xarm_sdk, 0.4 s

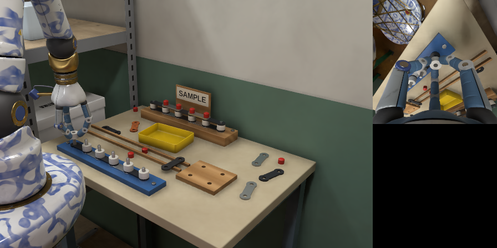R 338 177 61, 2 1 -100, 98 20 2, 18, tips 0 -16 146, 16 8 146, -15 8 146. Base. Camera -257 -718 536, 71 58 -40, 63 -77 0
arm.set_servo_cartesian([338.3, 177.4, 60.5, 179.0, -0.3, 101.7])
arm.set_gripper_position(110)
arm.move_thumb(0.0, -16.0, 145.6)
arm.move_index(16.0, 8.4, 145.9)
arm.move_middle(-15.4, 8.5, 146.0)
base.move(0.0, 0.0, 0.0)

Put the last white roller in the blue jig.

arm.set_servo_cartesian([338.3, 177.5, 40.5, 179.0, -0.3, 101.7])
arm.set_gripper_position(22)
arm.move_thumb(0.0, -14.1, 144.7)
arm.move_index(13.0, 7.3, 144.9)
arm.move_middle(-11.4, 6.4, 145.0)
